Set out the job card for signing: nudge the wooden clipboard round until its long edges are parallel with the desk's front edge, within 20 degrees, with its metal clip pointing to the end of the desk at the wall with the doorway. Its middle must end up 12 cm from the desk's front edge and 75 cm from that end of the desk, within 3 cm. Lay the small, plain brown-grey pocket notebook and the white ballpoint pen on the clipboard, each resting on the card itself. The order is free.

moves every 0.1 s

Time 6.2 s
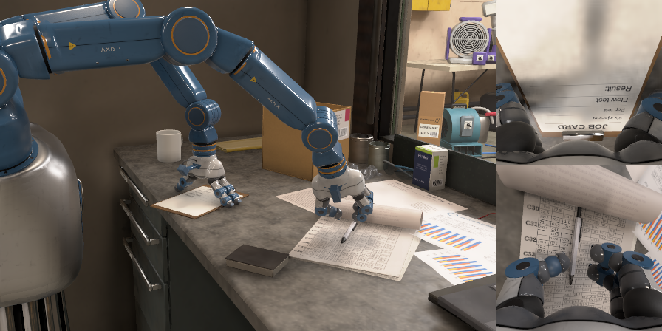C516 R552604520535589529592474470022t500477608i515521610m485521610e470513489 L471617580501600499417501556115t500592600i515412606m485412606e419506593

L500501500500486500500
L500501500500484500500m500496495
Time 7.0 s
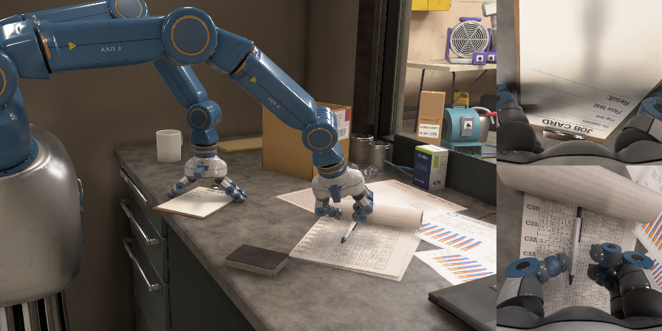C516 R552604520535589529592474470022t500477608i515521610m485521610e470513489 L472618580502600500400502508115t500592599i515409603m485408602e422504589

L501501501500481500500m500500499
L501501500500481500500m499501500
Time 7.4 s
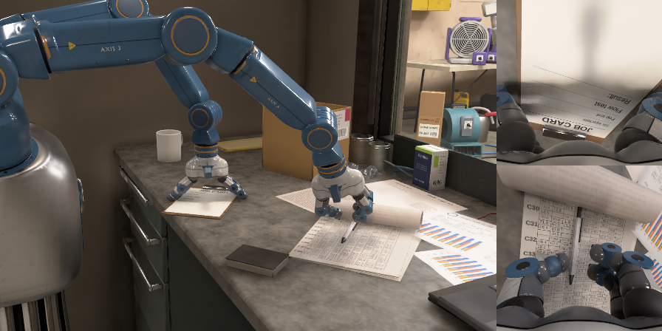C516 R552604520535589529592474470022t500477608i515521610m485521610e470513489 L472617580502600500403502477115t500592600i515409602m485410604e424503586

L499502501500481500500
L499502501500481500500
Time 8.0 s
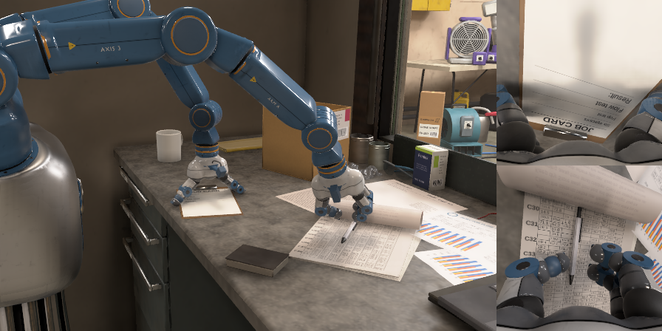C516 R552604520535589529592474470022t500477608i515521610m485521610e470513489 L473617580502600501418502442115t500591600i515409602m485410603e425501583

L499502501500483500500
L499502501500485500500
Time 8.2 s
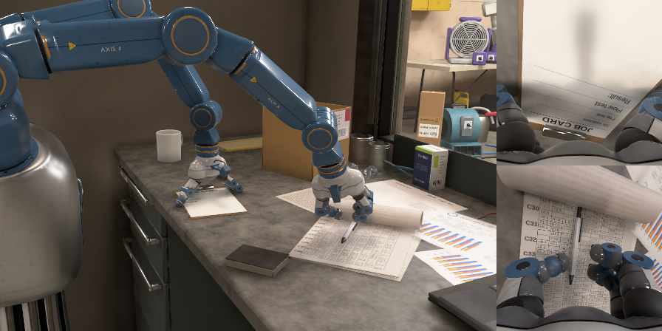C516 R552604520535589529592474470022t500477608i515521610m485521610e470513489 L473618581502600501427502432115t500591600i515409602m485409603e426501582

L499501500500487500500
L500501500500490500500
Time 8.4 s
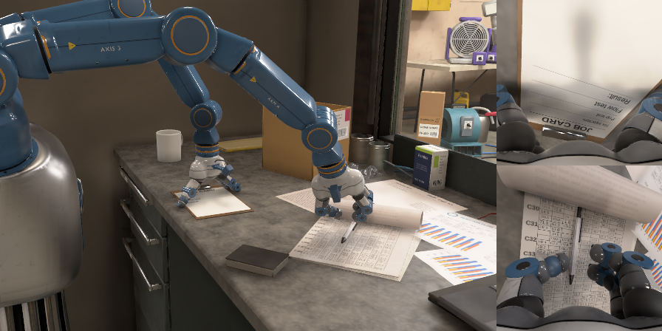C516 R552604520535589529592474470022t500477608i515521610m485521610e470513489 L473617581501600501434502425115t500591600i515409602m485409603e426501581

L500502500500495500500m499498497
hold
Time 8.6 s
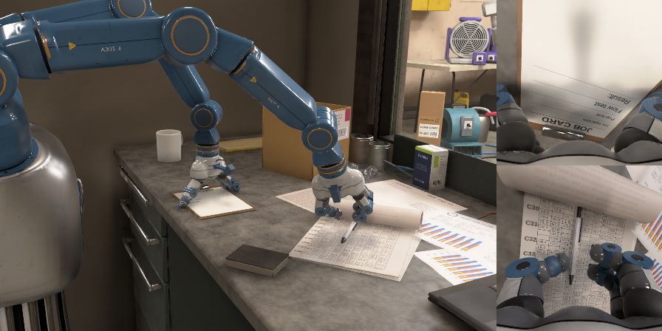C516 R552604520535589529592474470022t500477608i515521610m485521610e470513489 L473617581501600501437501423115t500591600i515409602m485409603e426501581

Lm498497497
hold
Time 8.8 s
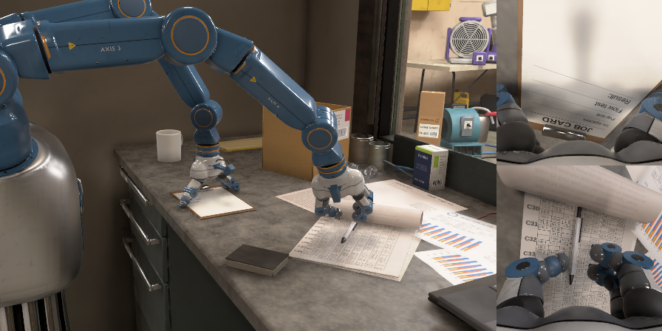C516 R552604520535589529592474470022t500477608i515521610m485521610e470513489 L473617581501600501437502423115t500592600i515409602m485409602e426501581

L499501499i500503502m499499499
L500497500i500508507
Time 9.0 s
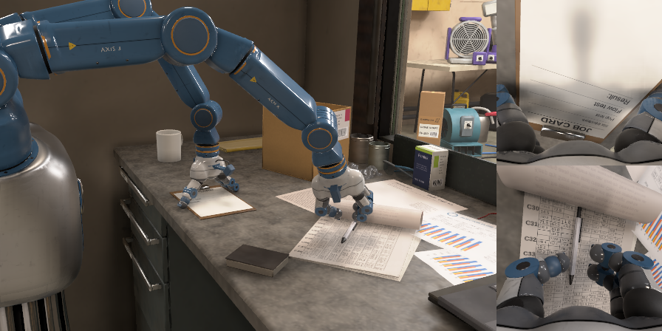C516 R552604520535589529592474470022t500477608i515521610m485521610e470513489 L473617581501600501437501422115t500592600i515410604m484407601e426501581

L500491500i500511509m501502502
L500484499i500511508
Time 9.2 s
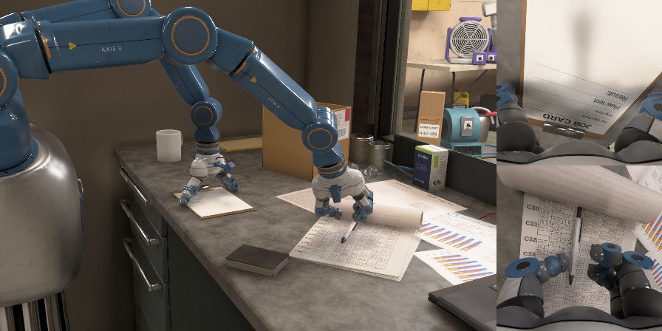C516 R552604520535589529592474470022t500477608i515521610m485521610e470513489 L473615581501600501437501422115t500591600i515416609m484409603e426500581

L498479501i500511507
L494481512503504501500i500512507
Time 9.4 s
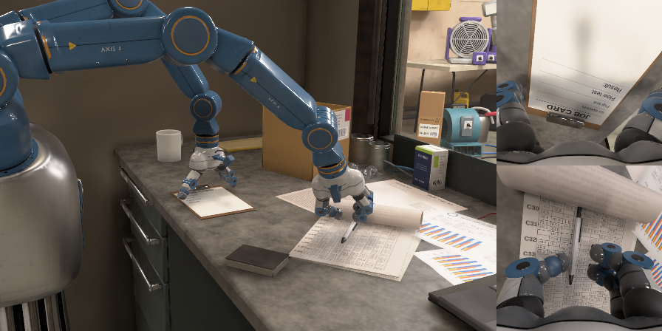C516 R552604520535589529592474470022t500477608i515521610m485521610e470512489 L472610582501600502436502423115t500591600i515422612m485409603e424496581

L488485524505508503500i500512506
L483489533506510505500i500511504
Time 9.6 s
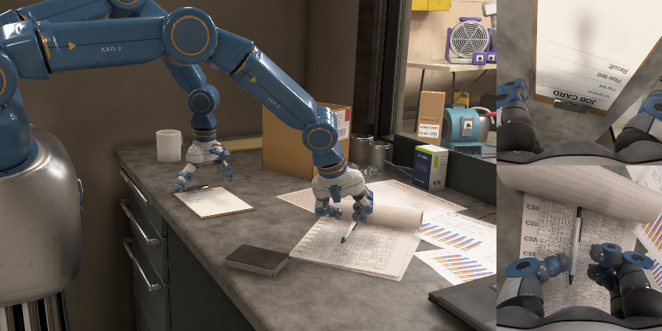C516 R552604520535589529592474470022t500477608i515521610m485521610e470513489 L469608588499600506431503428115t500591600i515428616m485409603e423493582

L481491538507511506500i500510502
L481494537507511506500i500512501
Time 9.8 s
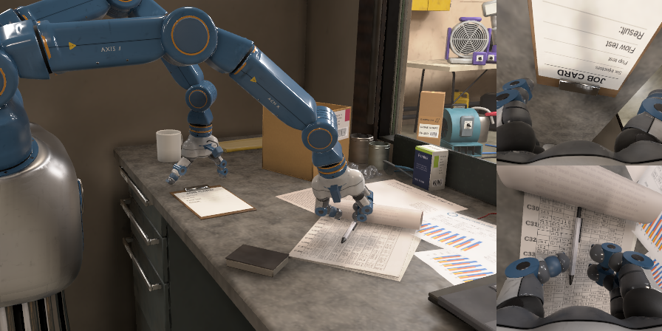C516 R552604520535589529592474470022t500477608i515521610m485521610e470513489 L465606596495599511425504434115t500591600i515434617m485409603e421491584

L483498533506510505500t500498502i500504501m500502502
L487500527505509504500t500492507i500507502m500507506
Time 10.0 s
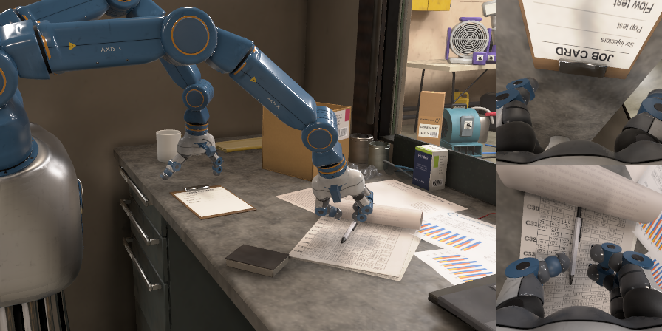C516 R552604520535589529592474470022t500477608i515521610m485521610e470513489 L461606603492598516420503440115t500590601i515438618m485410603e419491586

L490501519504507504500t500496504i500503500m500505504
L494500510t500492507m500509507
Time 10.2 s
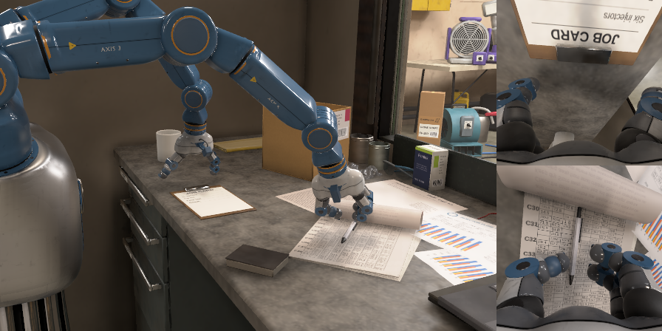C516 R552604520535589529592474470022t500477608i515521610m485521610e470512489 L459606606490598519417503444115t500587605i515441618m485414607e419491587

L498500503t500490508m500512508
Lt500489508i500502499m500512508
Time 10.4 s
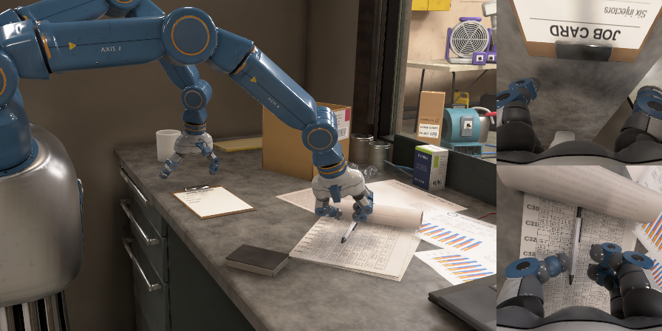C516 R552604520535589529592474470022t500477608i515521610m485521610e470512489 L459606607490598519417503444115t500581609i515442618m485419611e419491587

Lt500488508m500512508
Lt500488505m500511505
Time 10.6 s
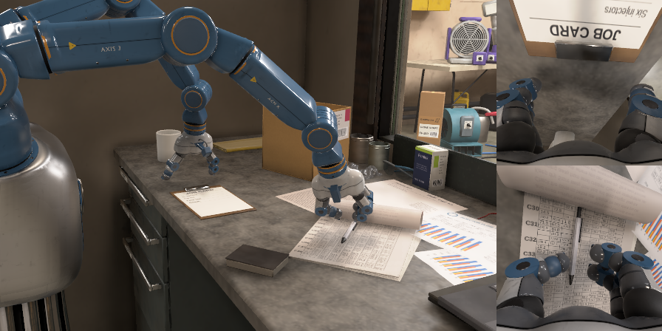C516 R552604520535589529592474470022t500477608i515521610m485521610e470512489 L459606607490598519417503444115t500575613i515443617m485425615e419491587

Lt500489504i500501500m500511504
Lt500490502m500511502
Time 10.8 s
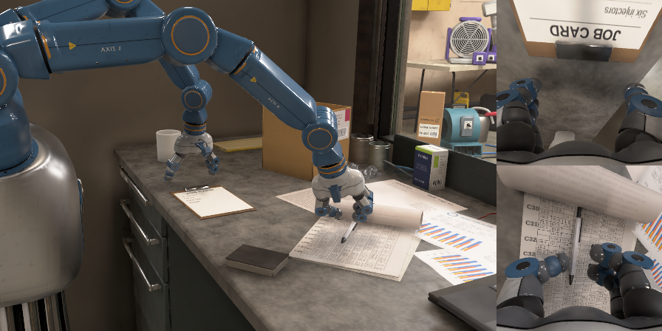C516 R552604520535589529592474470022t500477608i515521610m485521610e470512489 L459606607490598519417503444108t500568616i515444617m485432617e419491587

Lt500488500m500512500
Lt500492501i500505500m500504501
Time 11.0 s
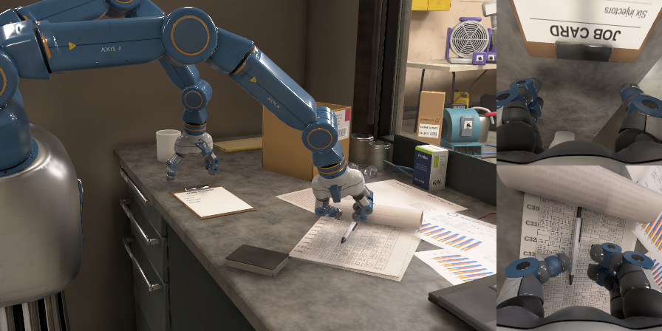C516 R552604520535589529592474470022t500477608i515521610m485521610e470512489 L459606607490598519417503444096t500561616i515444617m485440618e419491587

Lt500487502i500511500m500509502
Lt500499500i500499500m500502500
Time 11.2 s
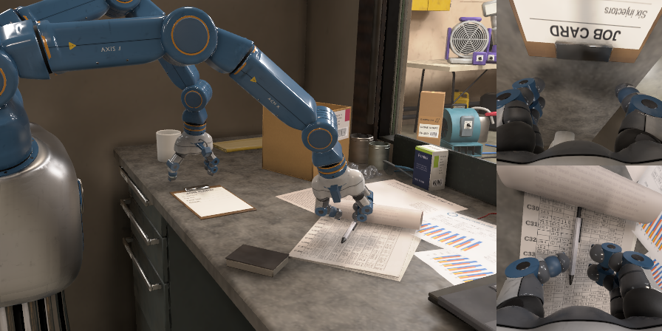C516 R552604520535589529592474470022t500477608i515521610m485521610e470512489 L459606607490598519417503444089t500557617i515449617m485441619e419491587

Lt500499499i500497500
L500500500m500501499
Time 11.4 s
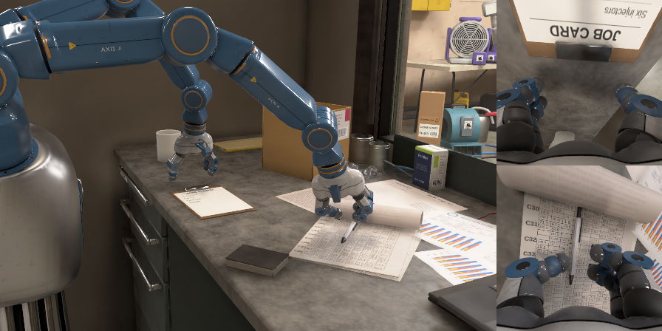C516 R552604520535589529592474470022t500477608i515521610m485521610e470512489 L459606607490598519417503444090t500557617i515446618m485442618e419491587

L500504500t500502499i500498500m500498499
L500508500t500493501i500506501m500505501
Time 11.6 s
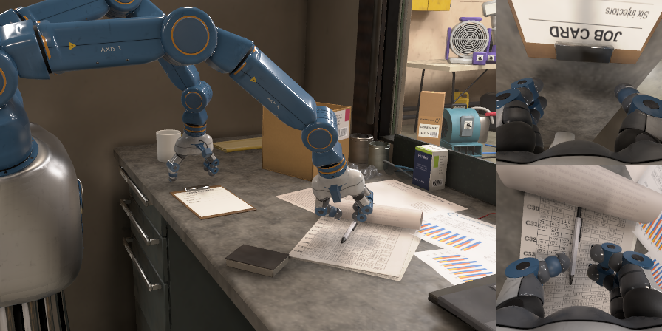C516 R552604520535589529592474470022t500477608i515521610m485521610e470512489 L459607607490598519417503444091t500558616i515445618m485442618e419492587

L500509500t500500499i500499500m500501500
L500509500t500497500i500502500m500502500
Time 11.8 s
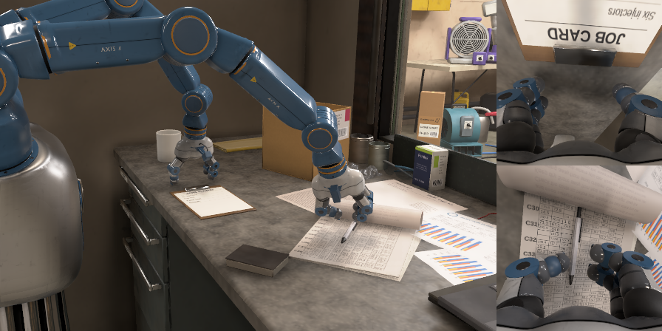C516 R552604520535589529592474470022t500477608i515521610m485521610e470512489 L460610607490598519417503444087t500555616i515447618m485444618e420494587

L500508500t500503499i500497499m500500499
L500507499e501507503
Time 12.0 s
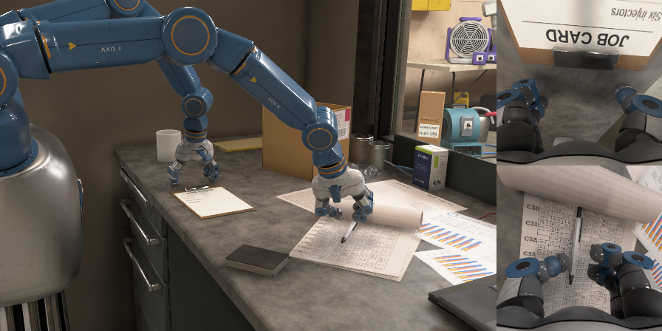C516 R552604520535589529592474470022t500477608i515521610m485521610e470512489 L460612607490598519417503444089t500556616i515446618m485444618e421496587

L503506493t500502500
L507504487500501500500
